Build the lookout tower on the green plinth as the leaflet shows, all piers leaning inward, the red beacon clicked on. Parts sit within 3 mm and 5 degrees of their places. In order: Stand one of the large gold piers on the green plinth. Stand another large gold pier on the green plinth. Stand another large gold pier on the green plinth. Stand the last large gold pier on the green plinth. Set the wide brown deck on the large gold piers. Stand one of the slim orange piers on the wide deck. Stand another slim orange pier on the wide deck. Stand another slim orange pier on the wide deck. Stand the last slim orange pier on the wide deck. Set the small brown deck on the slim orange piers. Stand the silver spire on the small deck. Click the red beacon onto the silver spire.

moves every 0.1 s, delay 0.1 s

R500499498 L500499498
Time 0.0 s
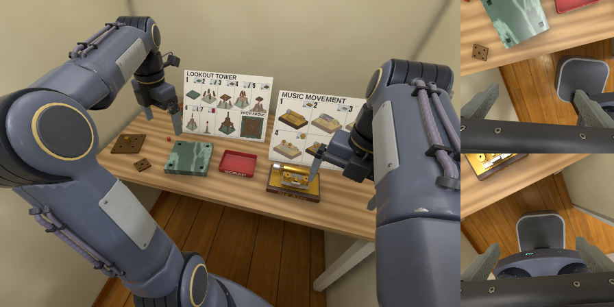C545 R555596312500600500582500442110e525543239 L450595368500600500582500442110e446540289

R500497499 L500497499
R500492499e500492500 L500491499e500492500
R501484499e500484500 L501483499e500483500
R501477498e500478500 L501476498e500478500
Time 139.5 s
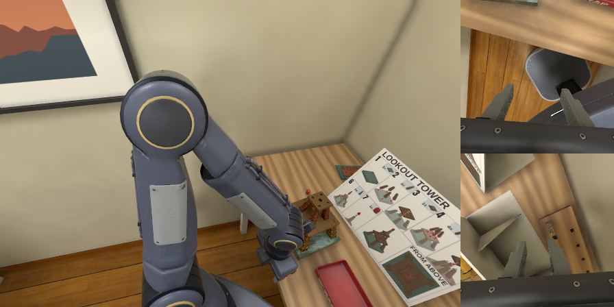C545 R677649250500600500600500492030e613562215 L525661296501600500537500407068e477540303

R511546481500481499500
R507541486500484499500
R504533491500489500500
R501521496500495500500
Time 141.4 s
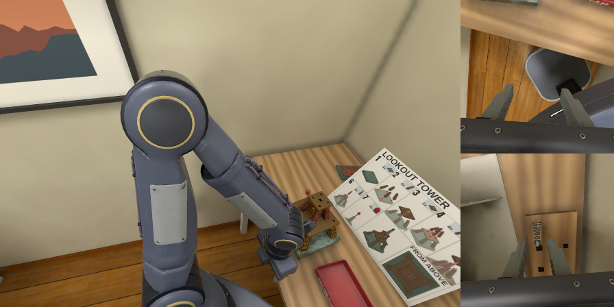C545 R682677243500600500598500519030e624576213 L525661296501600500537500407068e477540303

R499522499
R499514499
R499506500500500500500
hold
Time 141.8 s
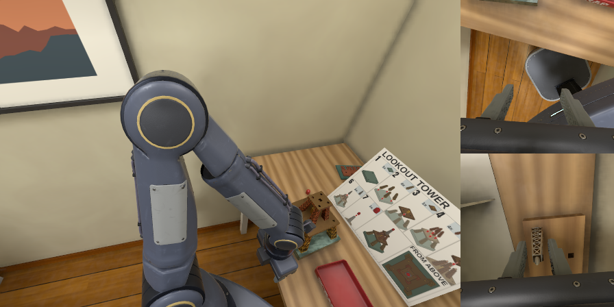C545 R682686243500600500598500519030e626580214 L525661296501600500537500407068e477540303

hold
R498499500500500500470
hold
hold
hold
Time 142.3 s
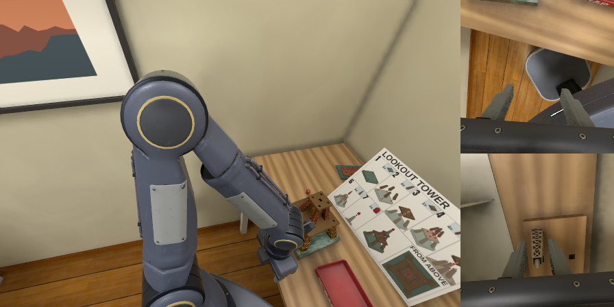C545 R682686243500600500598500519023e626580214 L525661296501600500537500407068e477540303

hold
hold
R499497500
R499489500
R499479501
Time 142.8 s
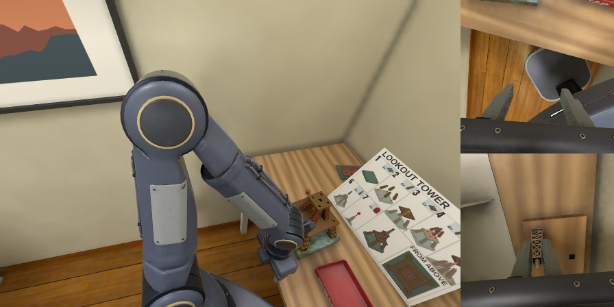C545 R681686243500600500598500519014e625579214 L525661296501600500537500407068e477540303

R497468506500505500500
R495460512500510500500
R491455520500513500500
R489453525500514500500
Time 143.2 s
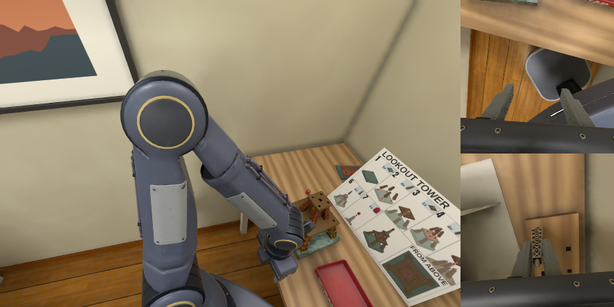C545 R680672246500600500600500510014e620571215 L525661296501600500537500407068e477540303

R487453528500515500500
R485453530500515500500
R482455531500515500500
R480457532500515500500
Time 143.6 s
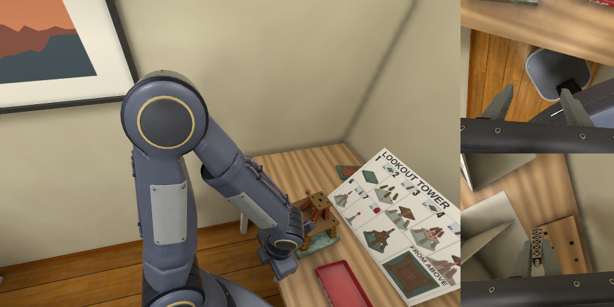C545 R675653258500600500599500489014e613562220 L525661296501600500537500407068e477540303

R477461533500515500500
R474463534500515500500
R469467535500515500500
R466470535500515500500
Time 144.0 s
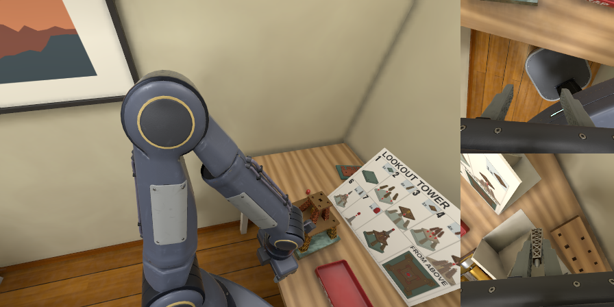C545 R666638272501600500595499468014e607556224 L525661296501600500537500407068e477540303

R463475535500514501500
R461478534501514501500
R458482533501515500500e489492507
R457486532500515500500
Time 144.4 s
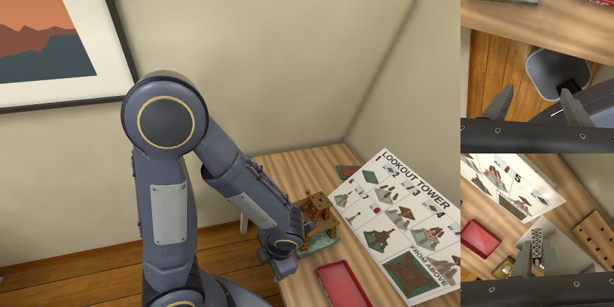C545 R651628286500600500586500449014e601552228 L525661296501600500537500407068e477540303

R455489533500515500500
R453492533500515500500
R453494531500515500500
R451495531500516500500
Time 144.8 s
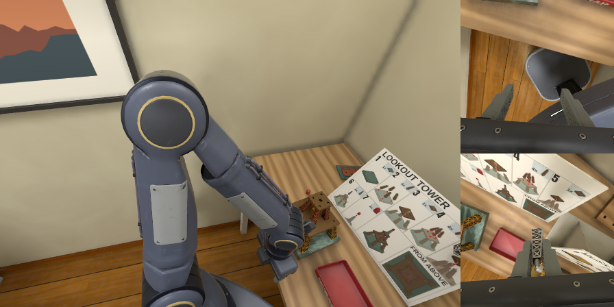C545 R633624300500600500573500431014e596549232 L525661296501600500537500407068e477540303

R453495529501515500500
R453495530501515500500
R454495530500515501500
R454496531500515501500
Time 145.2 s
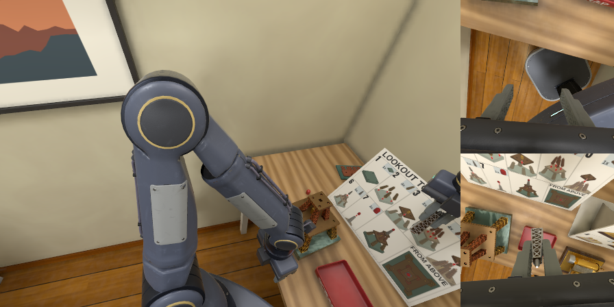C545 R614622312501600500556500417014e591548239 L525661296501600500537500407068e478540303

R452497532500515500500
R453499532501514500500
R453501531501509500500
R453503531501504500500
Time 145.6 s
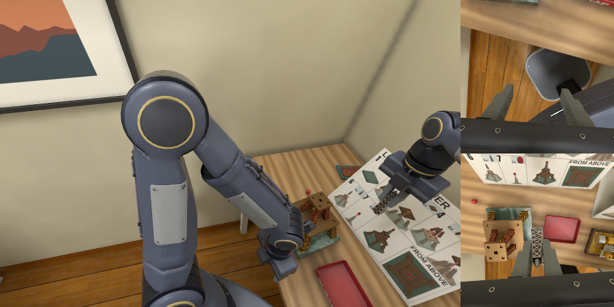C545 R595622325500600500538500408014e585549250 L525661296501600500537500407068e478540303

R453507531500501500500
R456511529
R464517523
R473521517e494511520
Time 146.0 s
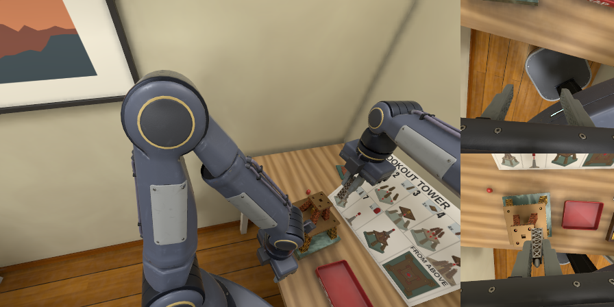C545 R576625338500600499537499407014e578553262 L525661296501600500537500407068e478540303

R486519508
R496514502
R500507499
hold
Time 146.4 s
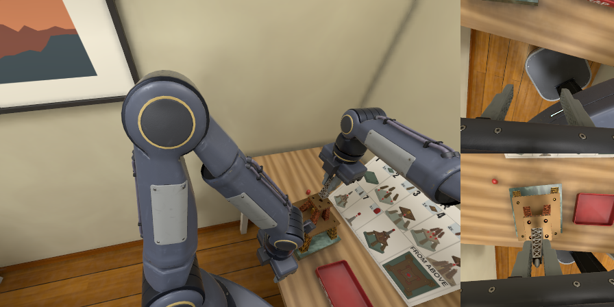C545 R571633341500600500537500407014e578556265 L525661296501600500537500407068e478540303

hold
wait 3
R500499498
hold
hold
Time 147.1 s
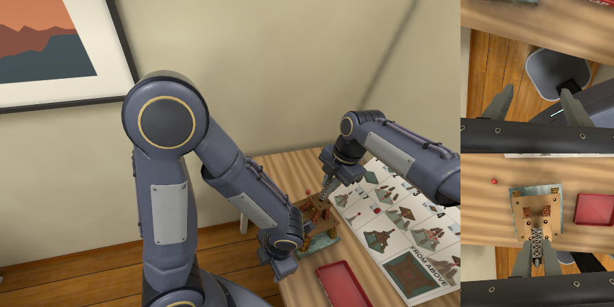C545 R571633341500600500537500407014e578556265 L525661296501600500537500407068e478540303

hold
R500501499
R500503499
R499505498
R499505498
R499505498
